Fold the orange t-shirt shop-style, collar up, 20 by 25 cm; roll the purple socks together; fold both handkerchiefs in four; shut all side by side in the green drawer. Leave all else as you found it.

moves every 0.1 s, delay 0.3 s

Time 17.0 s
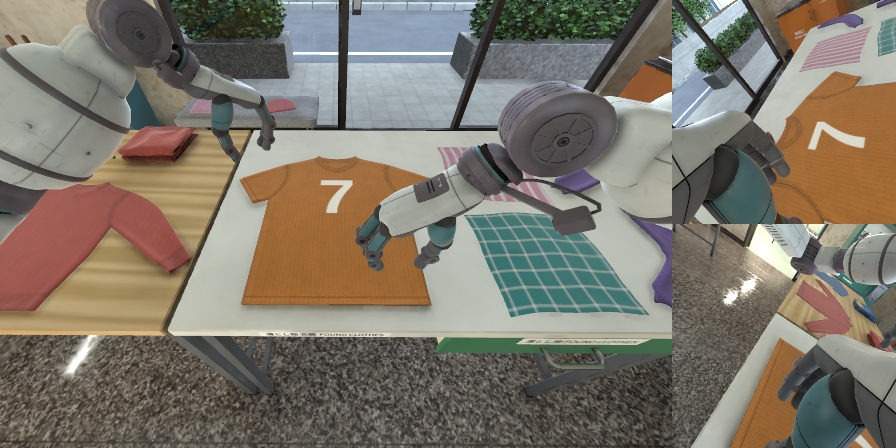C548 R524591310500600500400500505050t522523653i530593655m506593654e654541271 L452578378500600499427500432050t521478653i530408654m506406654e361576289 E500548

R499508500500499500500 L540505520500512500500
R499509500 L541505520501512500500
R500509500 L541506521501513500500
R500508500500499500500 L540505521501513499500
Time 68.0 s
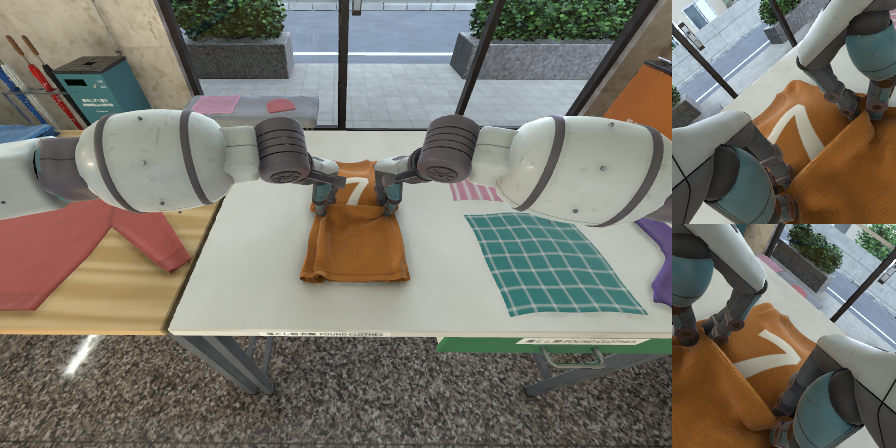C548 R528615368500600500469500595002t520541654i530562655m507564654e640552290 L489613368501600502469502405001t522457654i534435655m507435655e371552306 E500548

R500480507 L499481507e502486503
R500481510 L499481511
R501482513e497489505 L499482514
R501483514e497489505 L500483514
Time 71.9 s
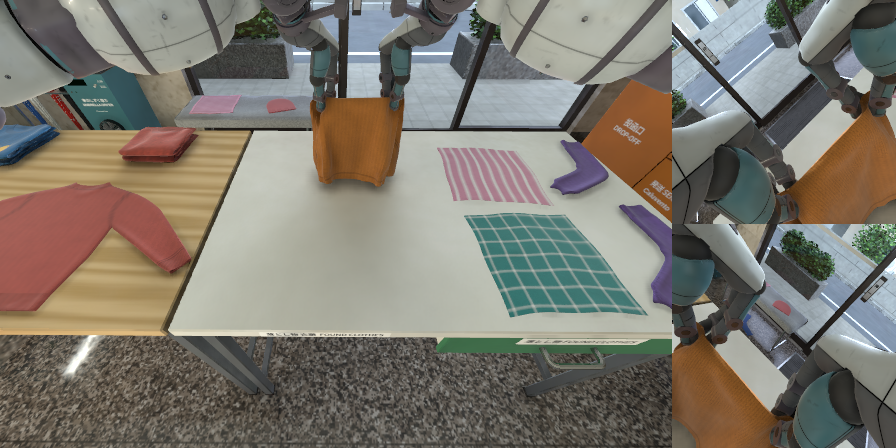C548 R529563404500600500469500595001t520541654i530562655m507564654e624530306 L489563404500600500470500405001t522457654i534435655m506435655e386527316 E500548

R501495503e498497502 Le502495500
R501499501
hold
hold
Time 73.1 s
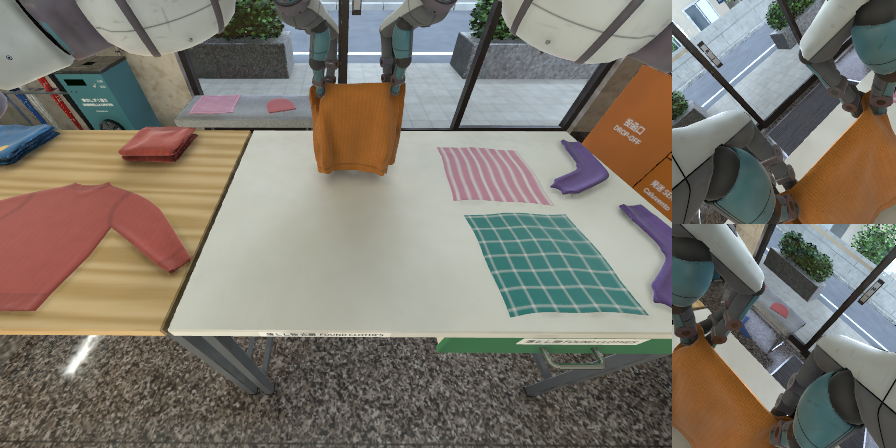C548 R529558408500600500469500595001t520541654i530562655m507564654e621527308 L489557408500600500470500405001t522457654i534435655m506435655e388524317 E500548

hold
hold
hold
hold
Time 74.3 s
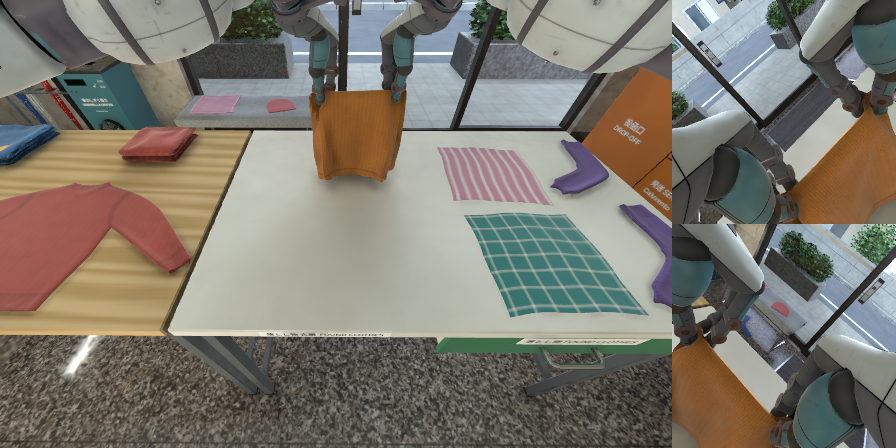C548 R529560402500600500469500595001t520541654i530562655m507564654e625528305 L489560402500600500470500405001t522457654i534435655m506435655e385525316 E500548

R500508479e512503490 L500508478
R501510479e509504492 L500509478
R501511479e510504491 L499510479
R500510479e511503490 L500509480
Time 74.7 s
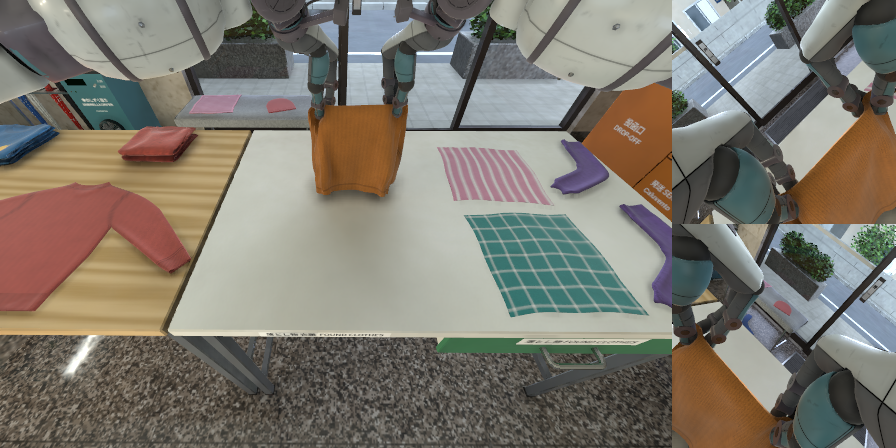C548 R529564393500600501469499595001t520541654i530562655m507564654e630529301 L489564393500600501470501405001t522457654i534435655m506435655e381526313 E500548

R500511479 L500512479
R500511481 L500511480
R500512481 L499512481
R501513481 L499513481
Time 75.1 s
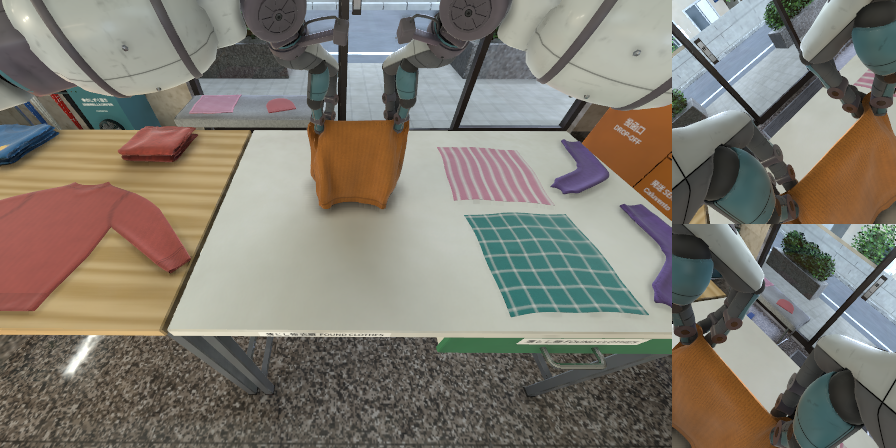C548 R529568384500600501470499595001t520541654i530562655m507564654e634531297 L489568384500600500470500405001t522457654i534435655m506435655e377528310 E500548

R500513481 L500513481
R500514482 L500513481e493502495
R500514482 L500514482
R500515482 L500514482
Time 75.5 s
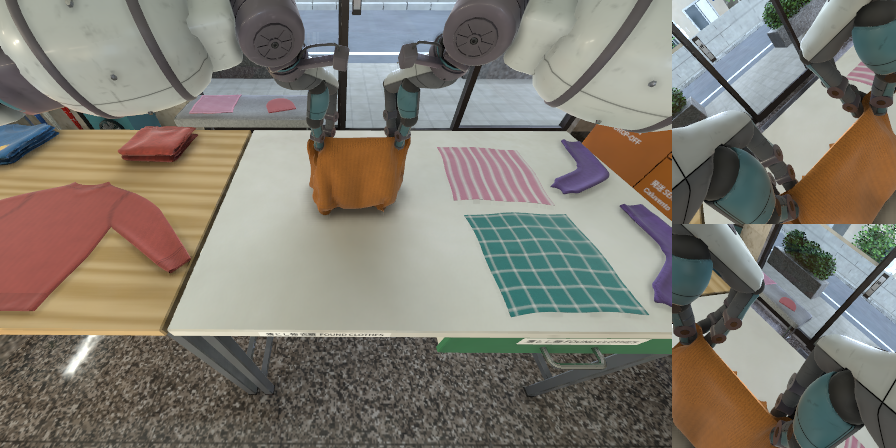C548 R529573375500600500470500595001t520541654i530562655m507564654e637534294 L489573376500600500470500405001t522457654i534435655m506435655e373531308 E500548

R501515482e507504492 L499515482
R501514482e507503492 L499514482
R500514482e506504493 L500514482
R500515482e506506493 L500514482
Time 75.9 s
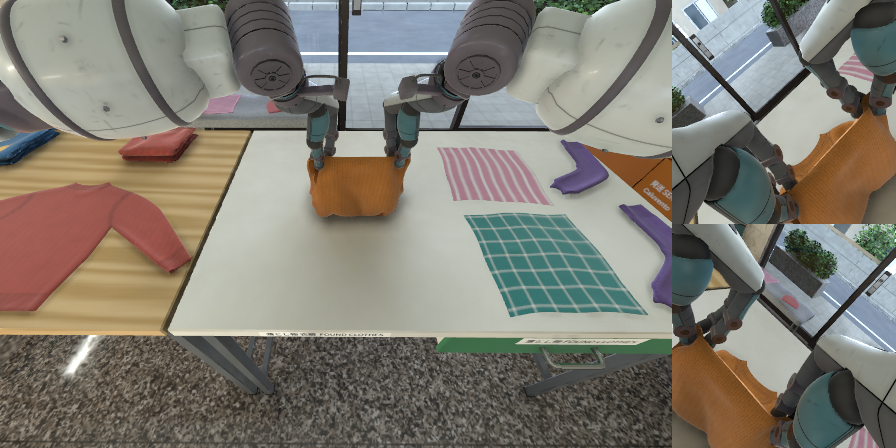C548 R529580367500600500469500595001t520541654i530562655m507564654e640537291 L489579368500600500470500405001t522457654i534435655m506435655e371533307 E500548

R501515482e505506493 L500514481
R501515482e505506493 L500515481
R500514482e507505492 L499514482
R500514482 L499514482
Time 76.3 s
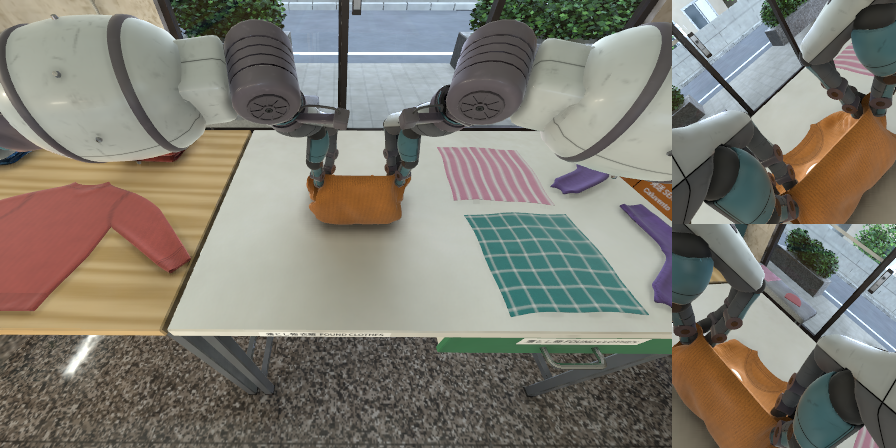C548 R529586360500600501469499595001t520541654i530562655m507564654e643538287 L489585360500600500470500405001t522457654i534435655m506435655e369536305 E500548

R500514481 L499514482
R500514481 L500514481
R500514482 L500513481
R500514481 L500513481
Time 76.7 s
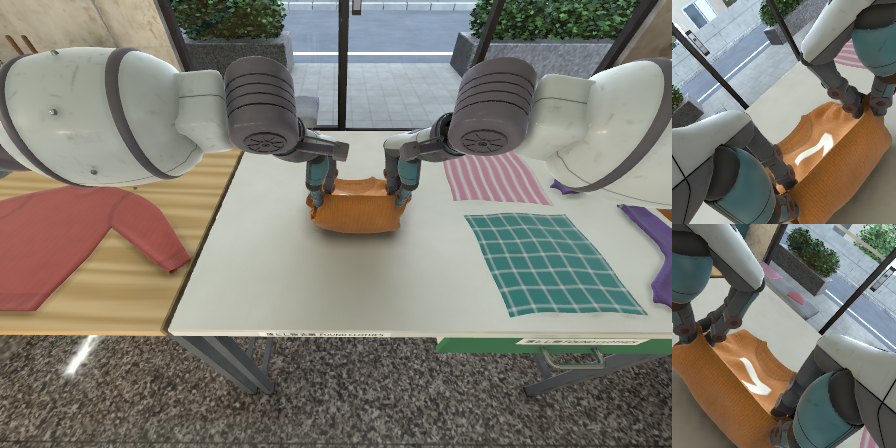C548 R529592352500600501469499595001t520541654i530562655m507564654e645541284 L489591352500600500470500405001t522457654i534435655m506435655e367539303 E500548

R501513481 L500513481e497504498
R501512480 L500513480
R500512481e506504493 L500512480
R500512481e504502494 L499512481
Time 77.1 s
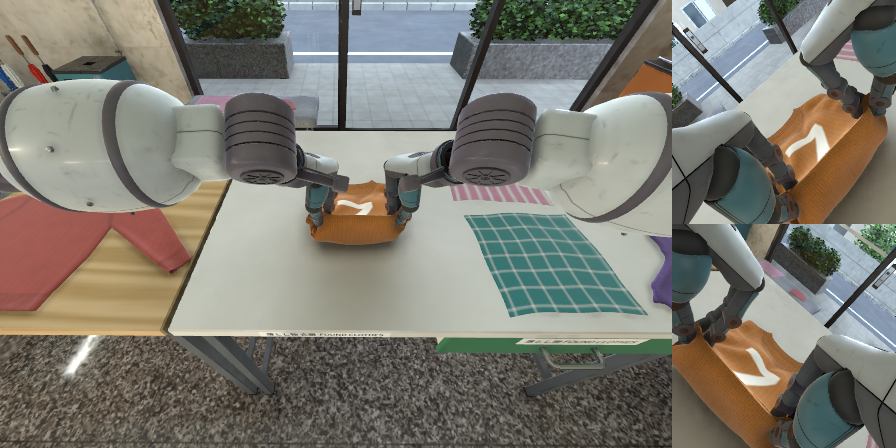C548 R529598344500600500469500595001t520541654i530562655m507564654e647544281 L489597344500600500470500405001t522457654i534435655m506435655e366543302 E500548

R500512482e503502495 L499512483
R500511485 L500510484
R500509488 L500508487
R501507491 L500506490
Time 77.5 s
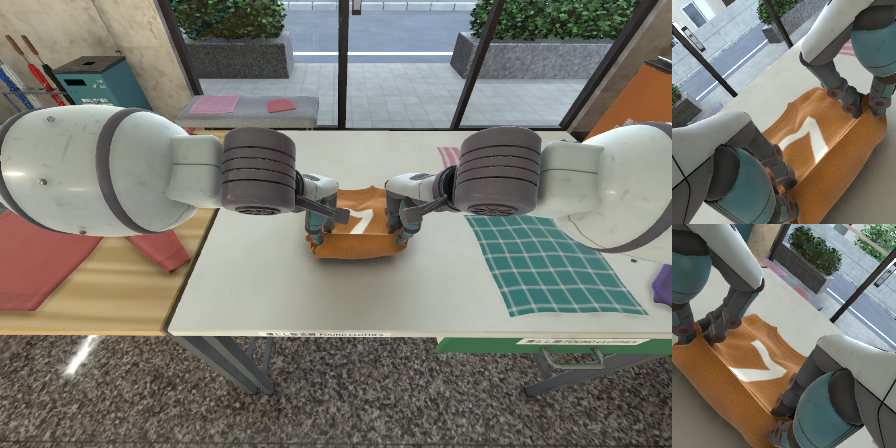C548 R529603335500600500469499595001t520541654i530562655m507564654e649546278 L489602335500600500470500405001t522457654i534435655m506435655e365545301 E500548

R500503495 L499504495
R500501498
hold
hold
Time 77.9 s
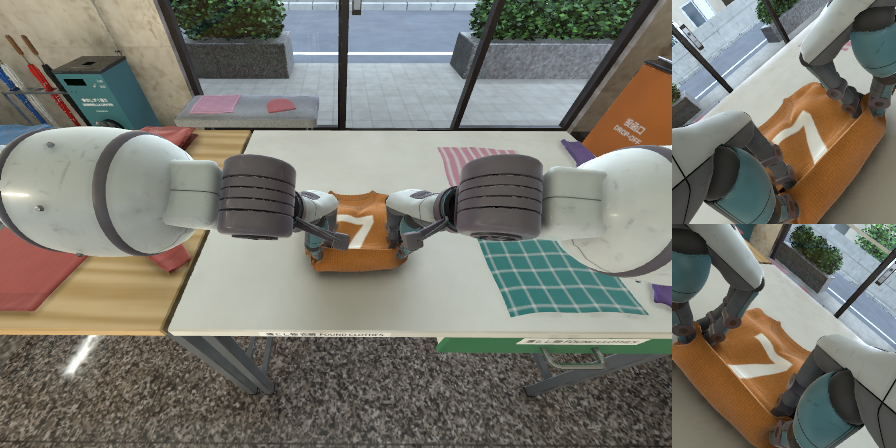C548 R529607330500600500469500595001t520541654i530562655m507564654e650548277 L489606330500600500470500405001t522457654i534435655m506435655e365548301 E500548

hold
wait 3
R500502498 L500501498499500500500
R500503496498500499500t504528490i499486494m499497497 L500502497498500500500t502473490i495514494m501504497
R501503496t502504497i500508500m499514500 L500502496498501501500t500498498i496493499m500486500
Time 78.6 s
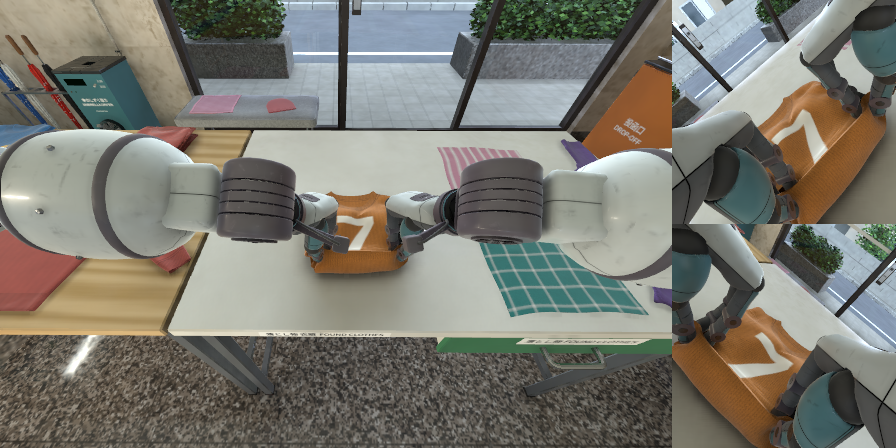C548 R529607329500600500469500595001t520541654i530562655m507564654e650548277 L489606329500600500470500405001t522457654i534435655m506435655e365548301 E500548

R500501496498500499500t501482500i500526501m499525501 L500501496498501501500t499518499i498471501m500474501
R500500496497500499500t501475500i500529499m500529500 L500500495497500501500t500525500i499472500m500478500
R500500496t500476500i500525498 L500500496t500525500i499475499m500482499
R500500496498500500500t500490500i500513499m500510500 L500500497498500501500t500511500i499491498m500490499
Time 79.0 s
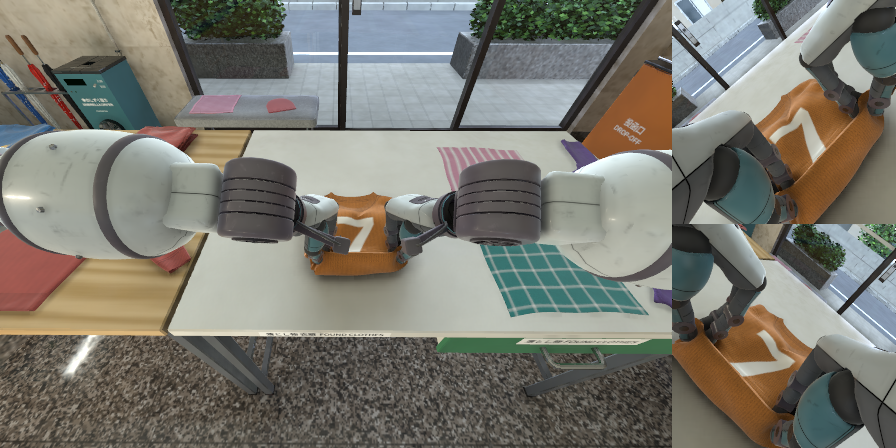C548 R529608328501600498469502595006t521543653i529568655m506571654e650548277 L489607328499600498469498405006t521456653i530431655m506428654e365549301 E500548

R500500497497500499500t500498500i500505500 L500500496497500501500i500498499m500494500
R500500498t500501500 L501499497t500499500
R500500497498500499500i500499500 L500500498498500501500
R500500496498500500500 L500500497497500501500
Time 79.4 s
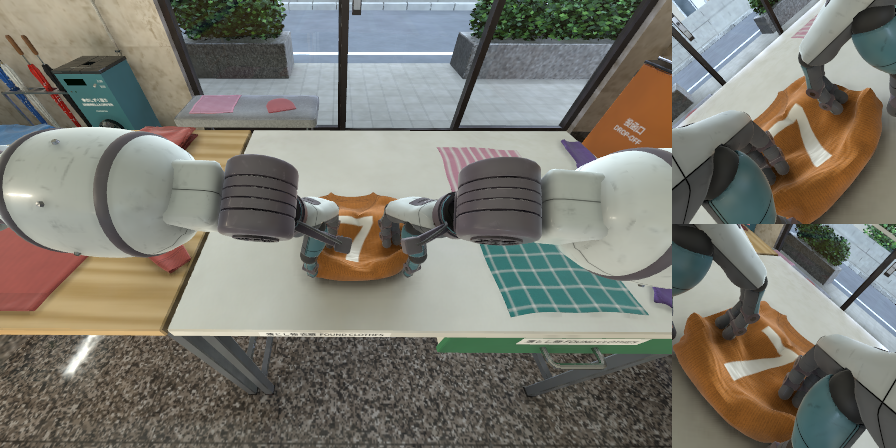C548 R529608326501600495469506595057t521519653i530596654m506596654e650548277 L489607326498600494469494405056t521481653i530403654m506405654e365548301 E500548

R500499497497500500500 L500500497
R500500497497500499500 L501500497498500501500
R499500497498500499500 L500500497498500501500e502495502
R499501497498499499500 L500500497498500500500
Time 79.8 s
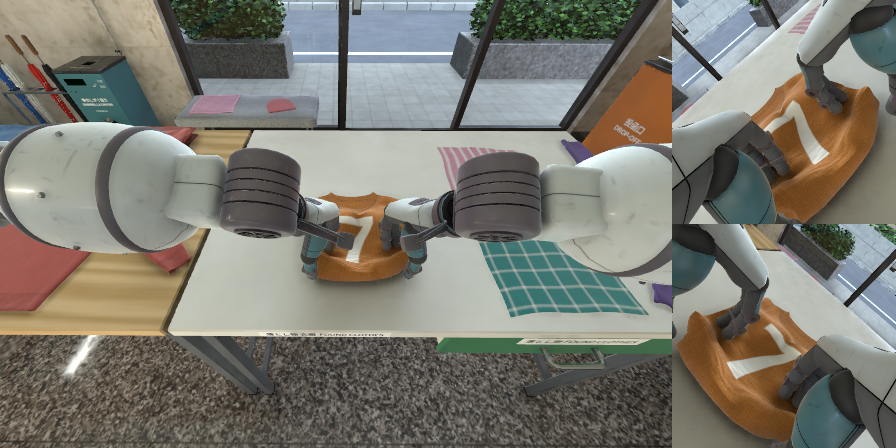C548 R529608324502600491469509595056t521520653i530596654m506596655e649548278 L489607325497600490470490405055t521480653i530404654m506404654e366548302 E500548

R500500497498499499500 L500500497497500500500
R500500497498500499500 L500500497497500501500
R500499497498500499500 L500499498498500501500
R500496498498500500500 L500496498
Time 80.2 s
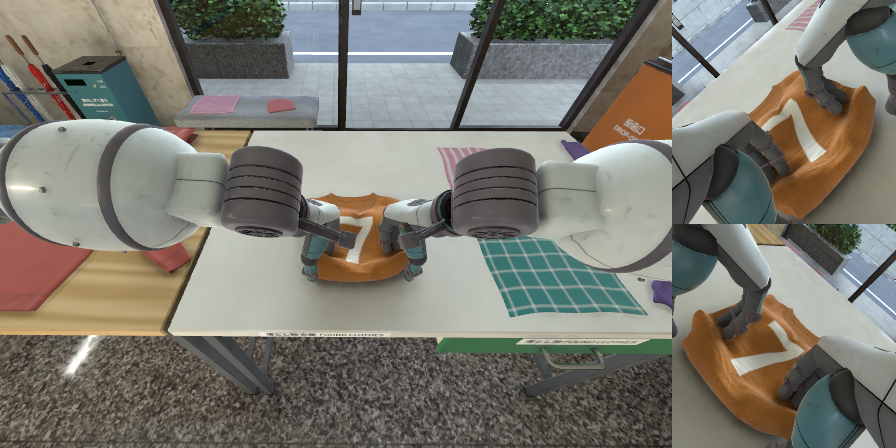C548 R529609323504599488469513594056t521520653i530596654m506596655e649547279 L489607323496599488470487406055t521480653i530404654m506404654e367547303 E500548

R500491498 L500492498
R500485499 L500486499
R501481500 L499482500
R509477503501501500500e505486493 L492479502500499500500
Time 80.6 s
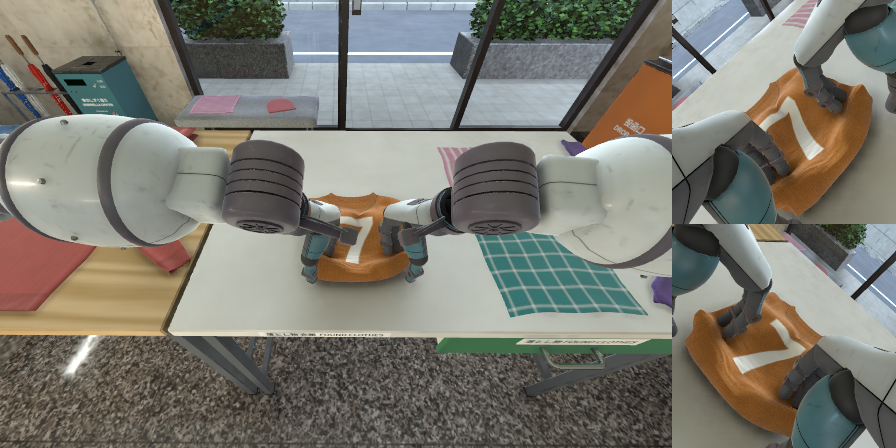C548 R529607322504599485469515594056t521520653i530596654m506596655e648547280 L489606322495599485470484406055t521480653i530404654m506404654e367546303 E500548

R518476504502503500500e513485483 L484478505501498500500
R527477505503504501500e518488473 L477479506503497500500e479486481
R533481507503504501500e520492466 L472482507503496499500e475488475
R535488508503504501500e520495463 L469487508503495499500e473493472
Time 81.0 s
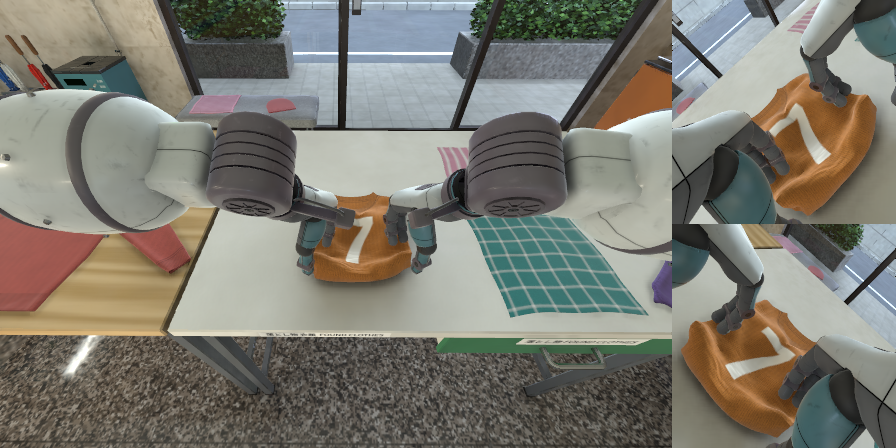C548 R532599322504599486470514594056t521520653i530596654m506596655e649543278 L486598322496599485471485406055t521480653i530404654m506404654e366542302 E500548

R535494509503505500500e518497464 L469493509503495499500e474497472
R535492509503505500500 L470492509503495500500
R532487508503504501500 L472487508503496500500
R526487506503503501500 L477487506503497500500
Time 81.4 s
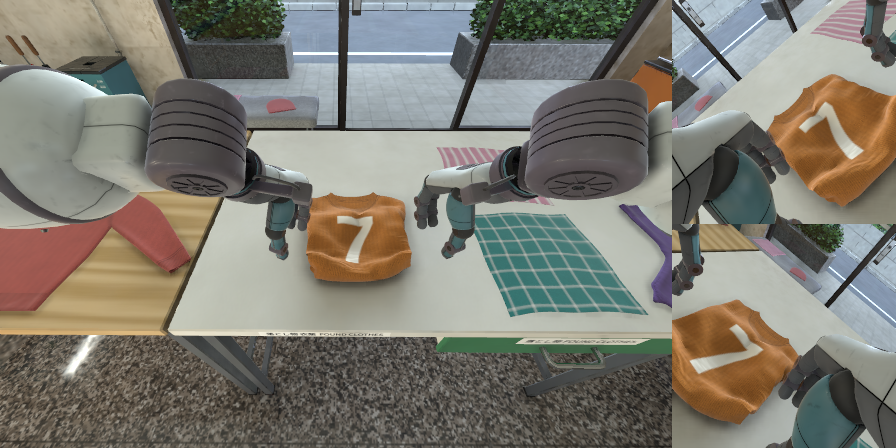C548 R545592326502600491476509597056t521520653i530596654m506596655e658539265 L474591326498599490476490403055t521480653i530404654m506404654e355538293 E500548

R519490504502503500500 L483490504502497500500
R510495502 L491496503
hold
L500501501500500500500
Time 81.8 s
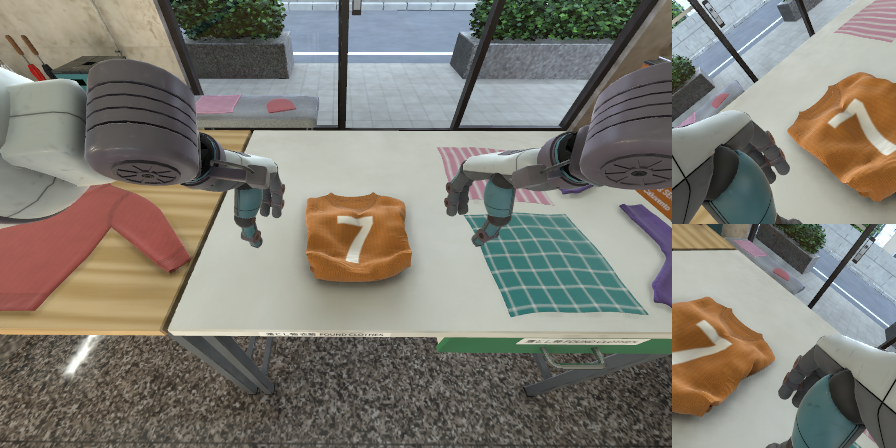C548 R558587329500600495482505598056t521520653i530596654m506596655e664537251 L464586329499600494482494402055t521480653i530404654m506404654e347536282 E500548

hold
R500500501t500502500i500499500m500498500 L501499500t500499500i500501500m500501500
R497501505500497500500t500505500i500495500m500495500 L503501505500503500500t500495500i500504500m500505500
R494502511500495500500m500495500 L506503512501505500500
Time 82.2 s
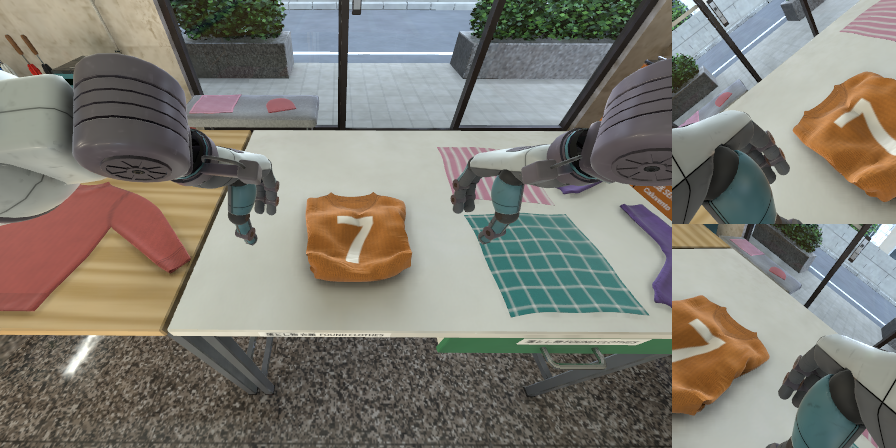C548 R559586329501600495483505598056t521520653i530596654m506596655e664537248 L462586329499600494483494402055t521480653i530404654m506404654e345536279 E500548

R490504518501493500500t500504500i500495500m500495500 L508505517501508500500i500504500m500505500
R488505521501491501500t500504500i500495500m500495500 L510505521501509499500t500497500i500504500m500505500e506500507
R487505523501489501500i500495500m500495500 L511505523501510499500t500497500m500505500
R486504523501489501500t500503500i500495500m500495500 L512504523501511499500t500497500i500503500m500505500
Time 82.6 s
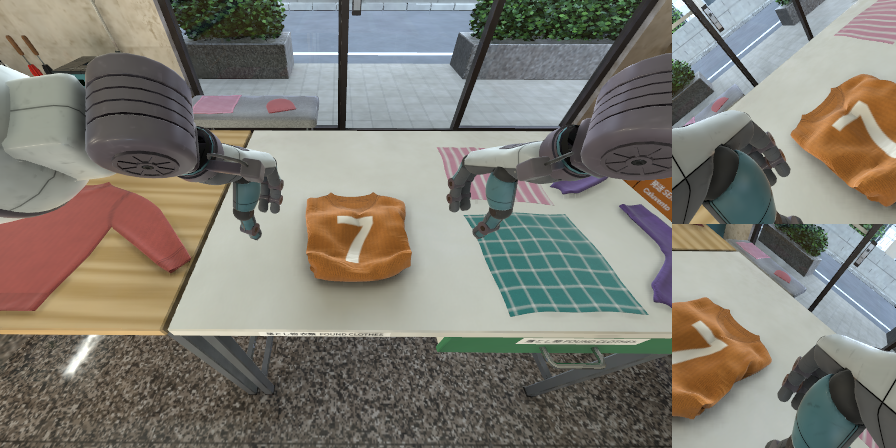C548 R558587333501600495478505597047t521524653i529591654m506592655e664537251 L464586333499600495478495403047t522476653i530408654m506409654e346537281 E500548

R486505524502489501500t500504500i500495500m500495500e493500518 L512505524501511499500t500497500i500503500m500505500
R486505525502489501500t500504500i500495500m500495500 L512506524501511499500t500497500i500503500m500505500
R487505524501489500500t500504500i500495500m500495500 L512506524501511499500t500497500i500503500m500505500e508503510
R487505524501489500500t500504500i500495500m500495500 L512504524502511499500t500496500i500503500m500505500e509501510
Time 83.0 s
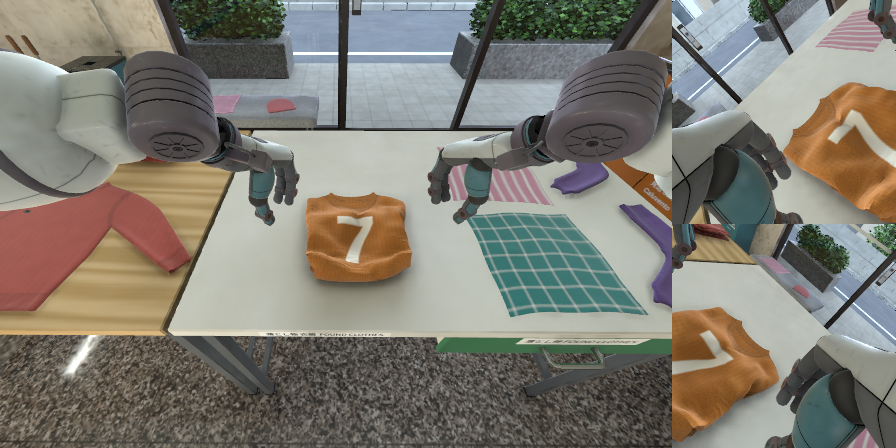C548 R552589342501600497463503593037t522527653i529585654m506586655e660539259 L469588343499600496463496407039t522473653i530412654m506415654e349538284 E500548

R486505524502489501500t500504500i500495500m500495500 L512505524502511499500i500503500m500505500e509503510
R486506523502489501500t500504500i500495500m500495500 L512507523501511499500t499496500i500503500m500505500e508505510
R487507523501490501500t500504500i500495500m500495500 L511508524501511499500t499496500i500503500m500505500e510505511
R487510523501490501500t499505500i500495500m500495500 L511510523501510499500t500496500i500503500m500505500e510506511
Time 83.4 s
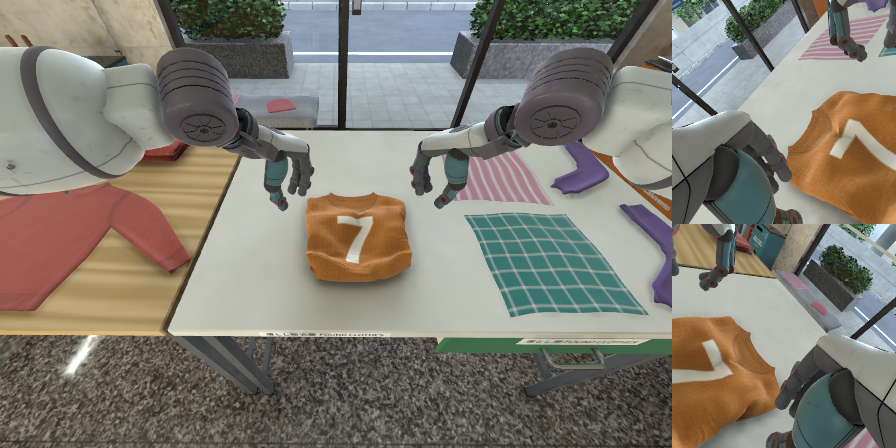C548 R546591353501600498447502585027t522532653i529579655m506579655e656539268 L474591353499600498448498415030t522469653i530415654m506421654e353539289 E500548

R488514520501491501500t499505500i500495500m500495500 L510514520501508499500t500496500i500503500m500505500e510508510
R491519516501493500500t500505500i500495500m500495500 L509519516501507499500t500496500i500503500m500505500e510510509
R493523512501495500500t500505500i500495500m500495500 L507522512501505499500t500496500i500503500m500505500e507511506
R494526508501497500500t500505500i500495500m500495500 L505524509501503499500t500496500i500503500m500505500e505511504
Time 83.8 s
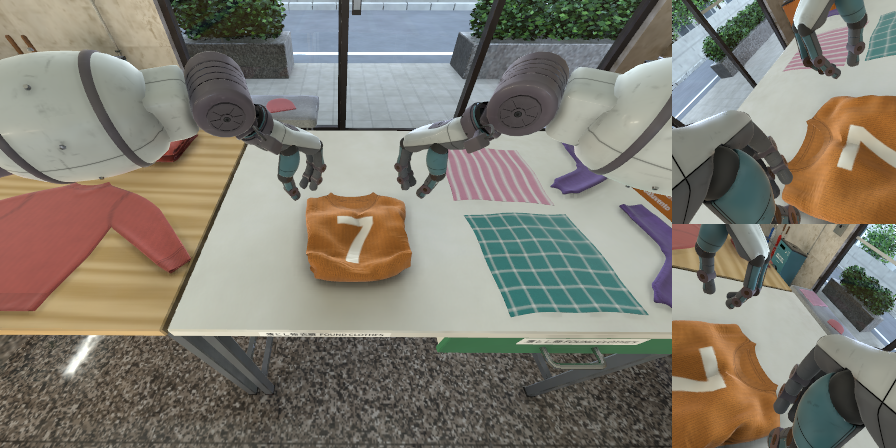C548 R540595363500600500435500576015t521537653i529573655m506573655e651541276 L479594363499600499435499424021t521465653i530419654m506427654e358541294 E500548

R495525505500498500500t500505500i500495500m500495500 L504524506500502500500t500496500i500503500m500505500
R498522503t500505500 L502521504500501500500t500496500i500503500
R500518501t500505500 L501517502t500496500i500503500
R500514500t500505500 L500513500t500496500i500503500
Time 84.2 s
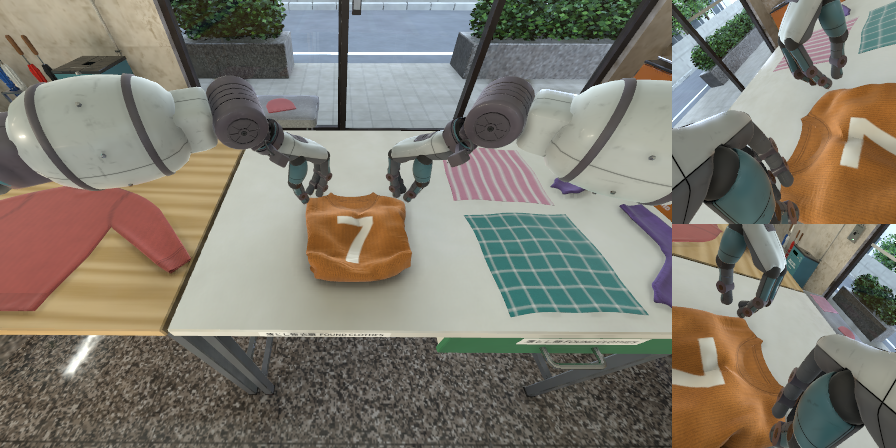C548 R537605368500600500430500571003t521543653i529567655m506567655e647545281 L482604368500600500430500429011t522460653i530423654m506433655e361545298 E500548

R499507500t500505500i500498500m500498500 L500507500t500496500i500503500
Rt500506500i500495499m500496500 Lt500496500i500504500m500503500
Rt500506500 Lt500496500m500504500
Rt501508498i500493498m500497499 Lt500496500i500504500
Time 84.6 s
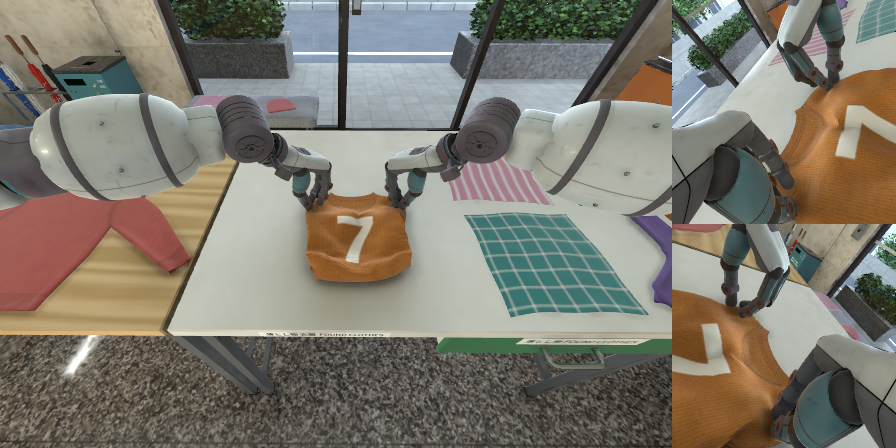C548 R537612368500600500429500571000t522548654i529565655m506564655e646548282 L482611369500600500430500429004t522455653i530426654m506436655e362549298 E500548

Rt502522492i499484494m500494496 Lt499496500i500504500
R500501500t504533485i499476489m501490494 Lt499496500i500504500
R500504500t504535483i499475488m501489494 L500503500t500496500i500504500
R500506500t505534484 L500505500t500495500i500505500
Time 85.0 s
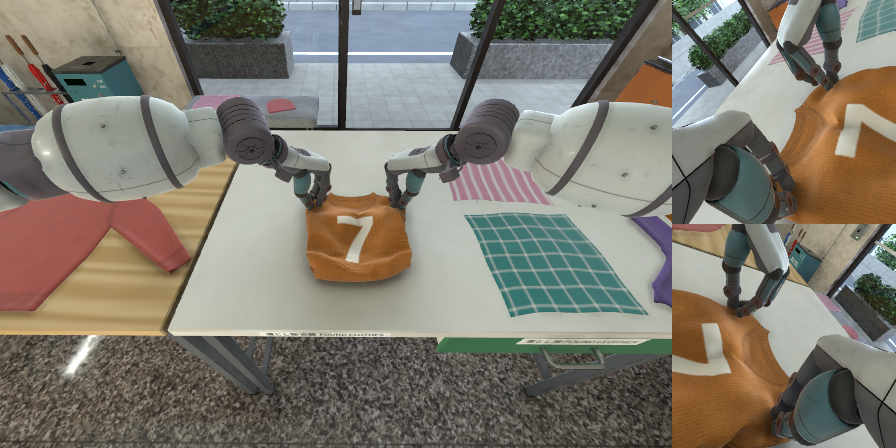C548 R536612368500600500429500571000t521551654i530564655m506561655e646549282 L482611369500600500430500429000t522451653i530431654m506439655e362550298 E500548

R500507500 L500506500i500505500
R500506500 L500505500i500506499
Rm502492496 Lt501486495i500509496m500504498
Lt503473489i499517492m501508495
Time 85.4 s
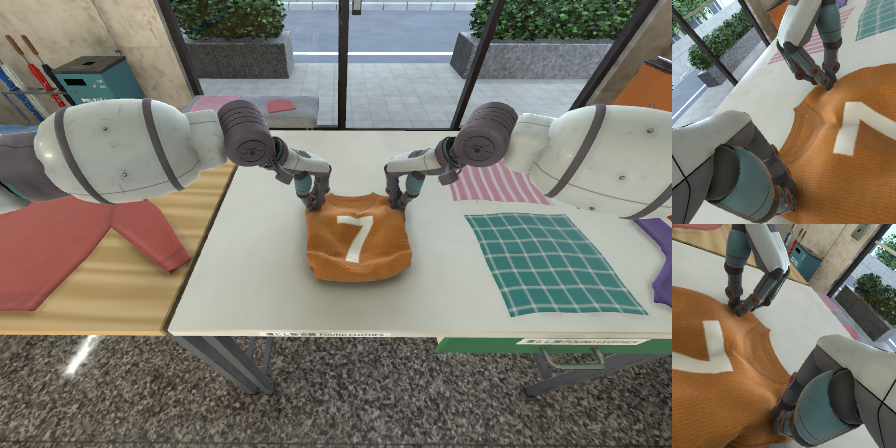C548 R536614368500600500429500571000t520553653i529564655m505558653e646549282 L482613369500600500430500429000t521449654i530434655m506439655e362550298 E500548

Lt504464483i498522489m501511493
Lt505466484m501511494
hold
Lm502509496
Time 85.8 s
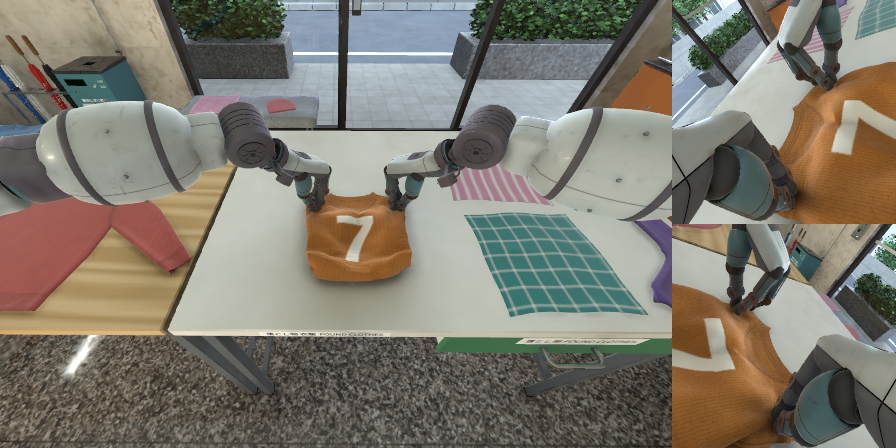C548 R536615368500600500429500571000t520553653i529563655m505558653e646550282 L482613369500600500430500429000t520446653i530435655m506441654e362551298 E500548

hold
hold
hold
hold
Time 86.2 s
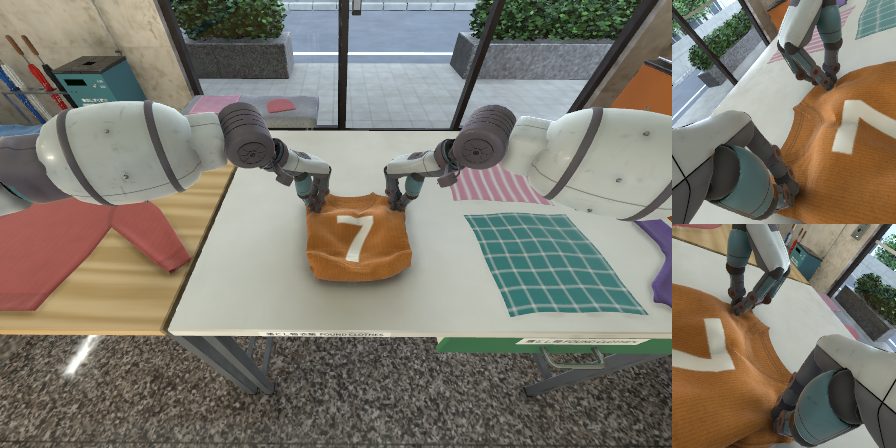C548 R536615368500600500429500571000t520553653i529563655m505558653e646550282 L482613369500600500430500429000t521444653i533436655m505444653e362551298 E500548

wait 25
R499502500 L502502499
R497502499 L503502499
R495502499 L505502499
R494502499 L506502499
R493502499 L507502499
R493502499 L508502499t504469485
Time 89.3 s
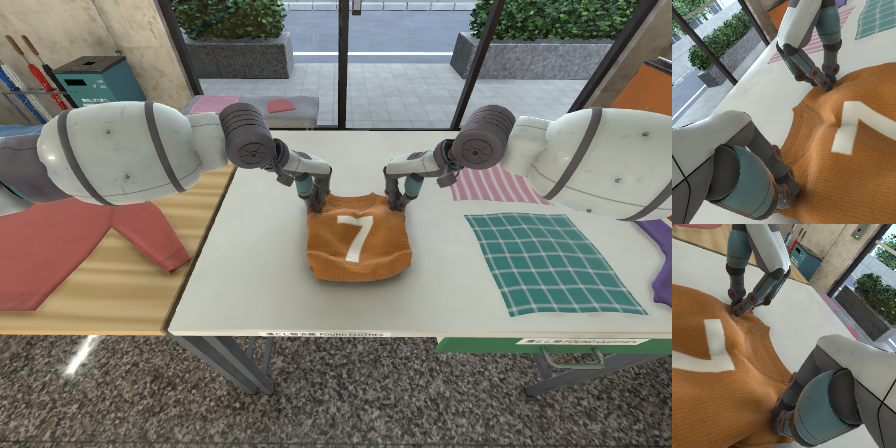C548 R536615368500600500429500571000t520553653i529563655m505558653e646550283 L483613369500600500430500429000t521444653i533436655m506444653e362551299 E500548

R493502499 L508502498
R493502498 L507502498
R493502498 L507502499
R492502499 L507502499e504498504
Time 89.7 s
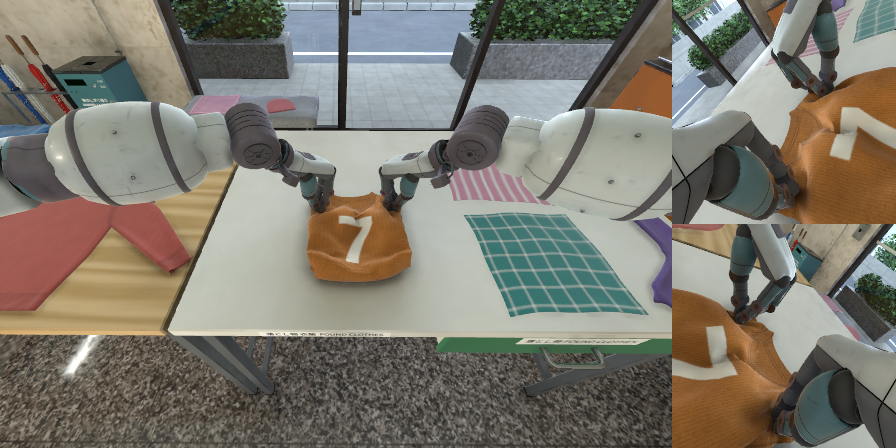C548 R533615368500600500429500571000t520553653i529563655m505558653e645550284 L485613369500600500430500429000t521444653i533436655m506444653e364551300 E500548

R492502499 L507502499
R493502498 L508502498
R493502498 L507502498
R494502499 L506502499
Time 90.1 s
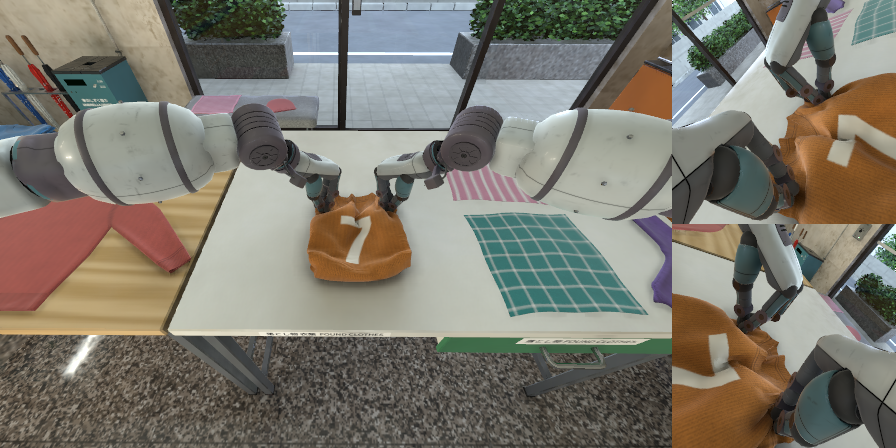C548 R530615367500600500430500571000t520553653i529563655m505558653e644551286 L488613368500600500430500429000t521444653i533436655m506444653e366551302 E500548

R495502500 L505502500
R496502500 L504502500
hold
hold
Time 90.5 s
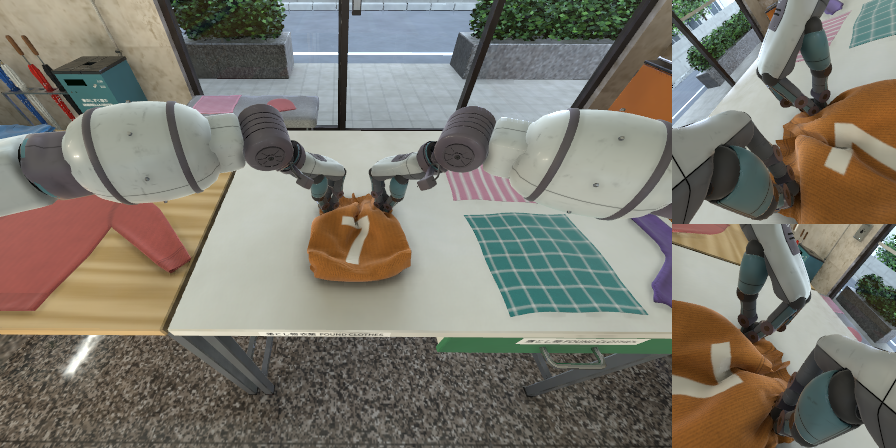C548 R527615366500600500429500571000t520553653i529563655m505558653e642551287 L491613367500600500430500429000t521444653i533436655m506444653e368551303 E500548

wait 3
R501496500 L500497500
R501490500 L499491500
R501484500e501490500 L499484500i496522490
R502480499 L498480499
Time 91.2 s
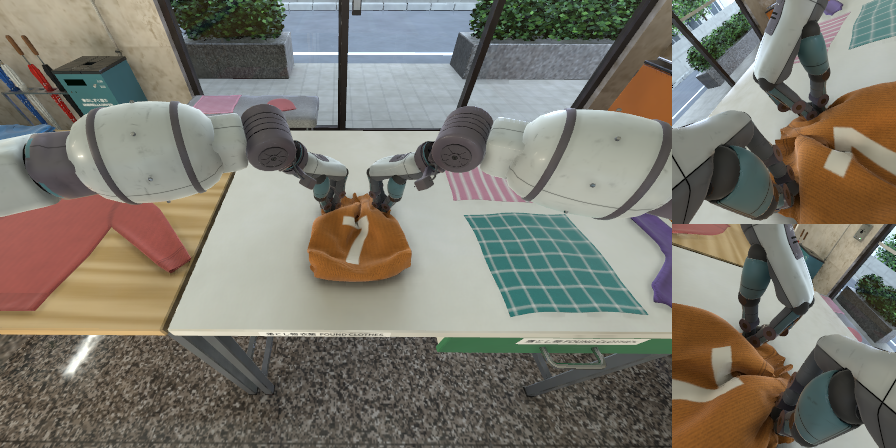C548 R526615366500600500429500571000t520553653i529563655m505558653e642551288 L492613367500600500430500429000t521444653i533436655m506444653e368552304 E500548

R505478497500501500500 L495479497500499500500
R509479494500503500500 L491481494500497500500i499524489
R513482491500505500500 L488483491500495500500e490490492
R515485490500507501500 L486485489500493500500t501504500i501502499m500492501e488490490
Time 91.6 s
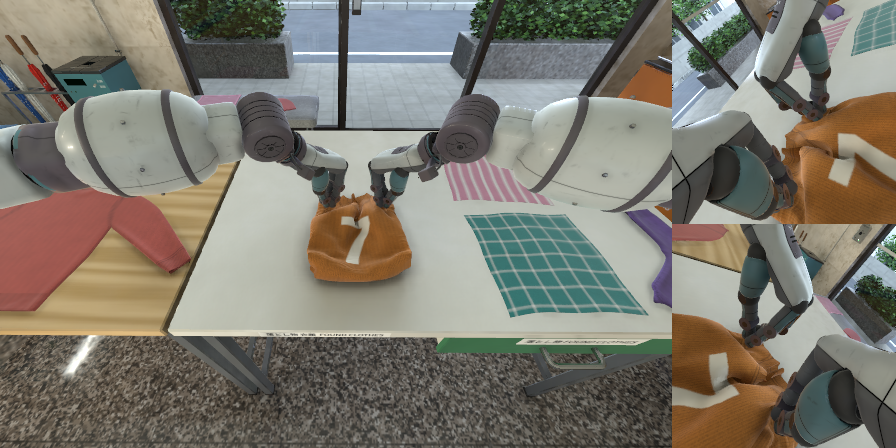C548 R527609366500600500429500571000t520553653i529563655m505558653e642548287 L491608367500600500430500429000t520444653i530434655m505443653e367549303 E500548

R516486489500507500500t501498500i501499499m501506501 L485486488500493500500e487490489
R516487489500507500500i501501499 L484487488500493500500t501505500i500501499
R516487489500507500500t501499500 L484488489499493500500t501494497i499508497m500498500
R516488489500507500500t501506498i500496498m500501500 L484489489499493501500t502485495i499511496m500504499
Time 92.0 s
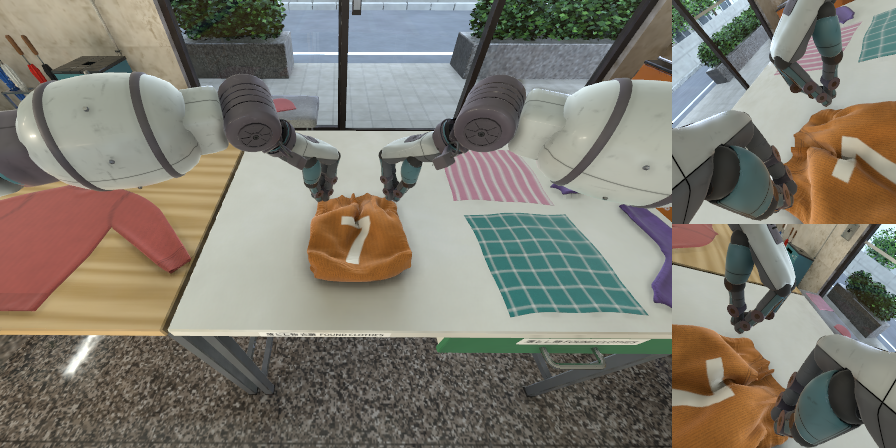C548 R532601363499600500435499576000t520553653i529563655m505558653e647545282 L487600363500600500435500424000t521444653i530434655m505443653e363545300 E500548

R516489489499507500500t502510497i499493498m500498499e509492485 L485489489500493501500t502492497i500506498m500502499
R514490490499506500500t501505499i499496499m500499500e509491486 L487490490500494500500t501499500i500501500m500500501
R511491493500505499500t501501499i500498499 L490492492500495500500i500501500
R508494494500504499500i500499499m501500500 L492496494499496501500
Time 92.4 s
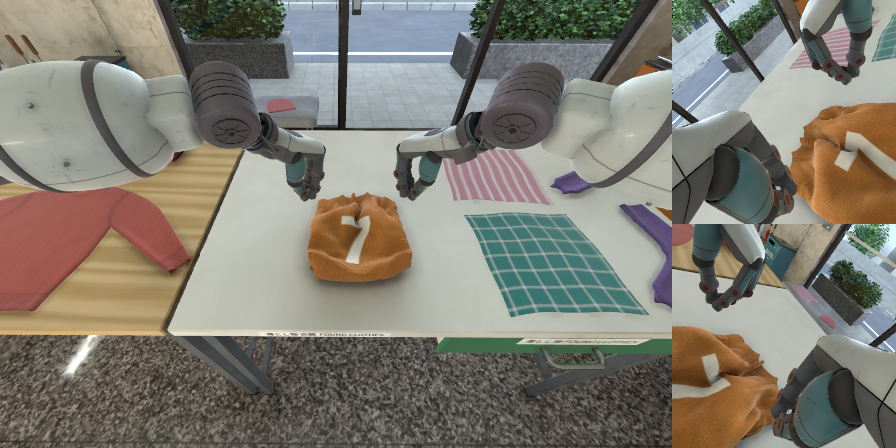C548 R539595358499600501443499582000t521551653i530566655m506564654e652543275 L480594358500600500443500418000t520447652i530436654m505437653e357542294 E500548

Rt501501499 L496497497t501499499
Rt501503499i500497500 Li500501499
L500500500500500500500t501498499
R500500500i500497499 Li500501499
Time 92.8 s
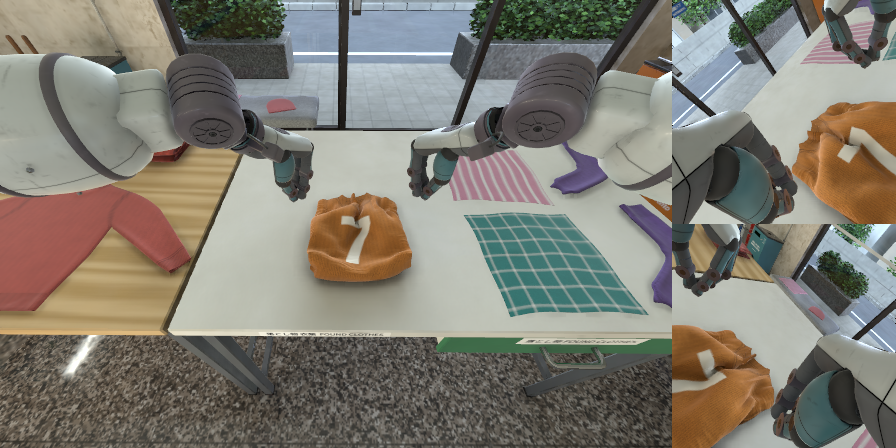C548 R544591355500600501450499586000t520551653i530565655m506563654e655540270 L475591355500600500450500413000t520448653i530435655m505437654e354540291 E500548

R500500500 L500500501500501500500
R497501503501497502500 L503502503501503498500i500502500
R494503507503493504500 L505503506503506497500
R492505511504490505500 L508505509504509495500
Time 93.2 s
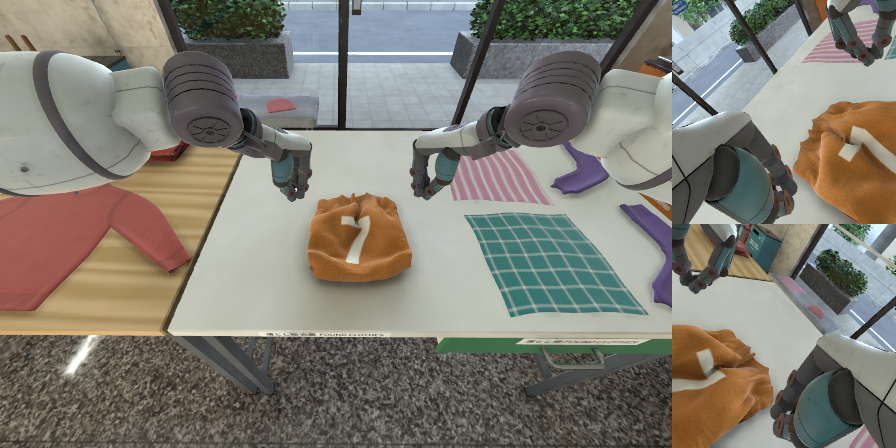C548 R544591354500600500450500587000t521551653i531565655m506563654e655540270 L475591354500600500450500413000t520449652i530435654m505437654e354540290 E500548

R490506513504489506500 L510505511504511494500
R488506514505487507500 L511507512505513493500
R488507514506486507500 L511507513506514492500
R488507515506487507500 L511507513505514492500e499508498
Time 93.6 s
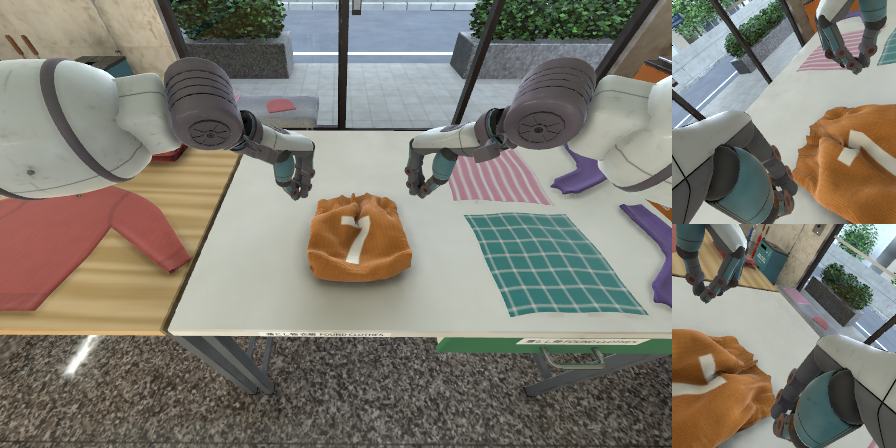C548 R542592357495600504443494582000t521551653i531565655m506563654e655542270 L477592357504600503443505418000t520449652i531435655m505437654e353542290 E500548

R488507515505487507500 L512507513505513492500e502506501
R489507515505486508500 L512507513505513492500
R489507515506486508500 L511507513505514492500
R488508515506487507500 L511508513506514493500
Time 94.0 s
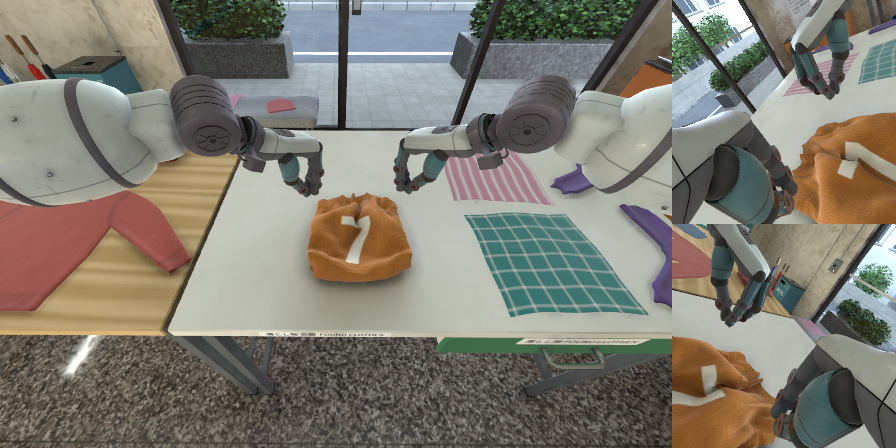C548 R536595363484598509429482568000t521551653i531565655m506563654e654546271 L482595362515598508429517431000t520449652i531435655m505437654e353546289 E500548

R488507516505487507500 L511507514506513493500
R488508516505486507500e488520513 L511508514505513492500
R488509516506486507500e486523514 L512508514505513492500
R486511516506487507500 L512511513505513493500
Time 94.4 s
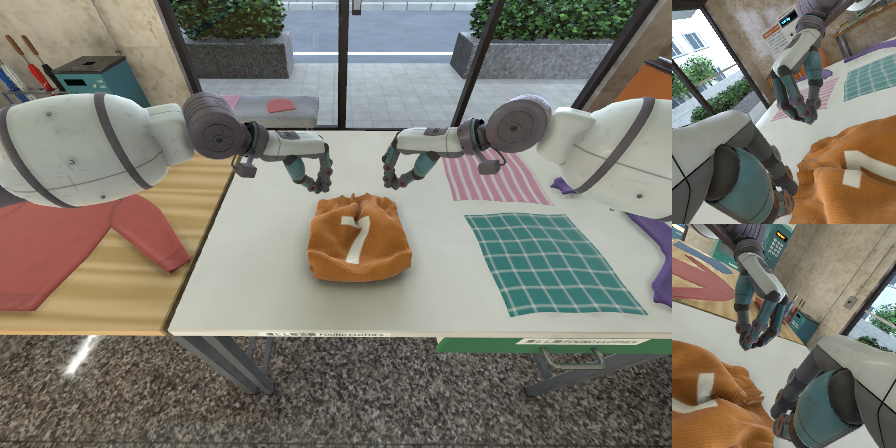C548 R530598370472595513419469551000t521551653i531565655m506563654e651551275 L488597368527595512419530449000t520449652i531435655m505437654e355550290 E500548

R487515514505488507500 L513513513505513493500
R489520509504491505500 L510518509504509495500e514529504
R492523504 L508522504503504497500t501497499e510520502
R495520501 L505519501e506513501
